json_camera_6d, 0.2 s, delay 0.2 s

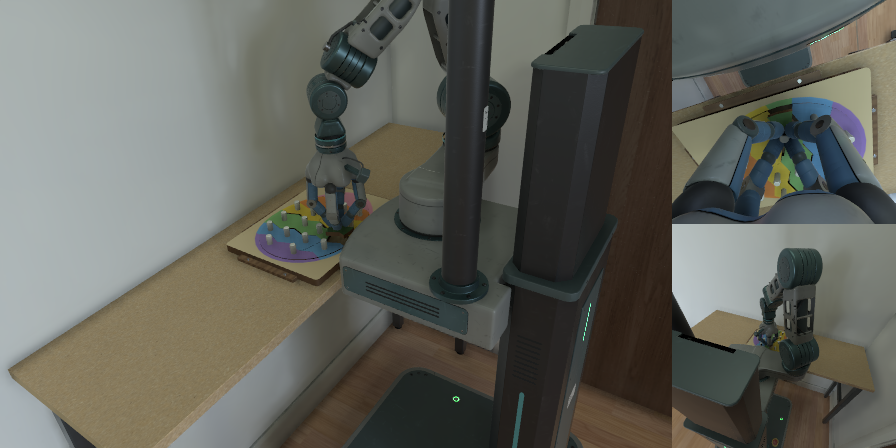R 4 -11 1149, 8 85 52, -99 -1 17, 8, tips 0 -14 157, 14 0 157, 0 14 158, -13 0 157. Base. Camera 1454, -8 -85 -52
{"arm": {"position": [0.004, -0.011, 1.149], "rotation": [-0.145, 0.530, -0.836, -0.986, -0.009, 0.165], "gripper": 0.008, "thumb": [0.000, -0.014, 0.157], "index": [0.014, 0.000, 0.157], "middle": [0.000, 0.014, 0.158], "ring": [-0.013, 0.000, 0.157]}, "base": [0.000, 0.000, 0.000]}

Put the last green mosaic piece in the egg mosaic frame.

{"arm": {"position": [0.004, -0.001, 1.154], "rotation": [-0.142, 0.531, -0.836, -0.987, -0.007, 0.163], "gripper": 0.000, "thumb": [0.000, -0.006, 0.153], "index": [0.004, 0.000, 0.151], "middle": [0.000, 0.002, 0.151], "ring": [-0.001, 0.000, 0.151]}, "base": [0.000, 0.000, 0.000]}
